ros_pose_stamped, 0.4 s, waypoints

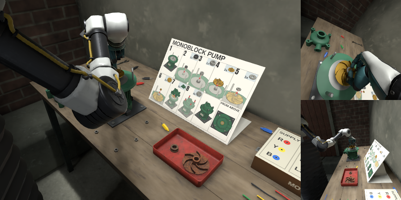R 494 -380 201, -1 0 -100, 98 18 -1, 2, tips 18 35 105, 18 59 107, 7 43 68, -10 40 60, -21 39 54. Base. Camera -315 -438 592, 82 -9 -57, -12 -99 -1
pose: {position: {x: 0.4938, y: -0.3801, z: 0.2014}, orientation: {x: -0.642, y: -0.767, z: 0.000, w: 0.004}}
gripper: {position: 0.0015}
thumb: {thumb_x: 0.0178, thumb_y: 0.0346, thumb_z: 0.1051}
index: {index_x: 0.0183, index_y: 0.0588, index_z: 0.1073}
middle: {middle_x: 0.0068, middle_y: 0.0434, middle_z: 0.0677}
ring: {ring_x: -0.0096, ring_y: 0.0397, ring_z: 0.0597}
little: {little_x: -0.0208, little_y: 0.0392, little_z: 0.0540}
base: {forward: 0.0000, left: 0.0000, turn_left: 0.000}

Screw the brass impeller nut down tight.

pose: {position: {x: 0.4919, y: -0.3805, z: 0.2003}, orientation: {x: -0.905, y: -0.425, z: -0.002, w: 0.001}}
gripper: {position: 0.0000}
thumb: {thumb_x: 0.0183, thumb_y: 0.0415, thumb_z: 0.1026}
index: {index_x: 0.0203, index_y: 0.0483, index_z: 0.1025}
middle: {middle_x: 0.0068, middle_y: 0.0435, middle_z: 0.0637}
ring: {ring_x: -0.0096, ring_y: 0.0407, ring_z: 0.0573}
little: {little_x: -0.0210, little_y: 0.0409, little_z: 0.0517}
base: {forward: 0.0000, left: 0.0001, turn_left: 0.000}
